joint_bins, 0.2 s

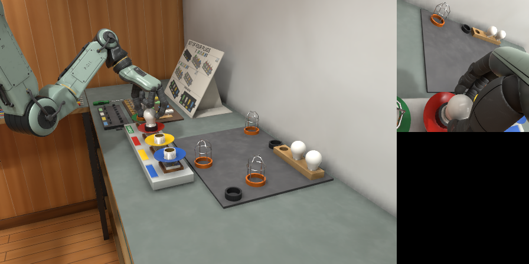R joints -57 11 108 -38 -107 65, 436 330 126, 0 0 -100, 91 -41 0, 41, tips 18 26 148, 31 85 150, 8 86 150, -13 50 67. Torso joints 704. Base. Camera 419 -762 512, 15 91 -39, 98 -17 -3

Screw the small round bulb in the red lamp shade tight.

128 127 128 128 129 128 100 128 125 128 128 131 128 128 130 128 128 128 128 128 128 128 128
